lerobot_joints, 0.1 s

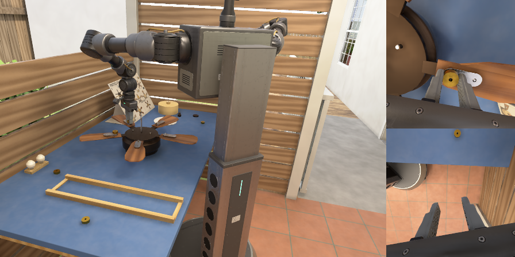R joints 114 52 -120 125 -73 6 97, 426 -350 1067, 0 0 -100, 90 -45 0, 40. L joints 89 38 -125 102 -55 -8 -106, 477 304 883, 0 0 -100, 98 20 0, 26. Torso joints 840. Base. Camera -897 661 1436, 80 -45 -39, -47 -88 6
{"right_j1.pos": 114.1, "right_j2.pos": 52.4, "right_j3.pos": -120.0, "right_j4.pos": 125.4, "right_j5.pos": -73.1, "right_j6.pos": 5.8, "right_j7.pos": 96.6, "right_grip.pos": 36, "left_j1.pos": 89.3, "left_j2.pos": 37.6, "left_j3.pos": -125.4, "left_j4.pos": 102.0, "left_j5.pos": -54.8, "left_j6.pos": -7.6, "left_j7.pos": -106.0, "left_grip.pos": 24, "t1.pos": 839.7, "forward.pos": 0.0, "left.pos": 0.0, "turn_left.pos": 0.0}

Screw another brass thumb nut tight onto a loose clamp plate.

{"right_j1.pos": 114.1, "right_j2.pos": 52.4, "right_j3.pos": -120.0, "right_j4.pos": 125.5, "right_j5.pos": -73.1, "right_j6.pos": 5.7, "right_j7.pos": 96.6, "right_grip.pos": 36, "left_j1.pos": 89.5, "left_j2.pos": 37.7, "left_j3.pos": -125.5, "left_j4.pos": 102.3, "left_j5.pos": -54.8, "left_j6.pos": -7.7, "left_j7.pos": -106.8, "left_grip.pos": 38, "t1.pos": 839.8, "forward.pos": 0.0, "left.pos": 0.0, "turn_left.pos": 0.0}
